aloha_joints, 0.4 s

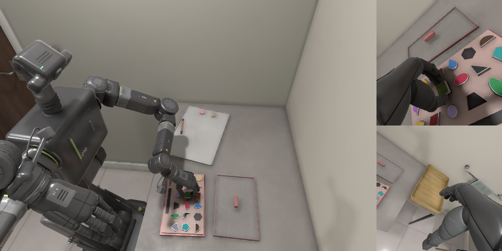R joints 126 74 -66 116 -81 110 -137, 313 -340 498, 0 0 -100, 100 0 0, 96, tips 15 -12 123, 21 106 124, 4 106 125, -13 107 122, -28 104 102. L joints 59 20 -87 105 22 -90 91, 437 16 37, 0 0 -100, -99 -12 0, 24, tips 15 -27 124, 24 -67 125, 6 -66 125, -10 -42 56, -22 -42 51. Torso joints 346. Base. Camera 590 -538 1019, -17 70 -70, 98 19 -4
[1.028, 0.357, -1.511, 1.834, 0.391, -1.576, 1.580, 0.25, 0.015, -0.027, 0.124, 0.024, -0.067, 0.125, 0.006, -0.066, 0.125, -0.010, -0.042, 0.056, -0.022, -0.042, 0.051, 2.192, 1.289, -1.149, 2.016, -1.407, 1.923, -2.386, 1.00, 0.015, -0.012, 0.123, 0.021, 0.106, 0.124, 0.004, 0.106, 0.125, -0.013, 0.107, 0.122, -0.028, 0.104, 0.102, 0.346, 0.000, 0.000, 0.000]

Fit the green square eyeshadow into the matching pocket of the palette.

[1.021, 0.356, -1.515, 1.823, 0.384, -1.565, 1.580, 0.11, 0.015, -0.028, 0.124, 0.024, -0.067, 0.125, 0.006, -0.066, 0.125, -0.010, -0.042, 0.056, -0.022, -0.042, 0.051, 2.192, 1.289, -1.149, 2.016, -1.407, 1.923, -2.386, 1.00, 0.015, -0.012, 0.123, 0.021, 0.106, 0.124, 0.004, 0.106, 0.125, -0.013, 0.107, 0.122, -0.028, 0.104, 0.102, 0.346, 0.000, 0.000, 0.000]
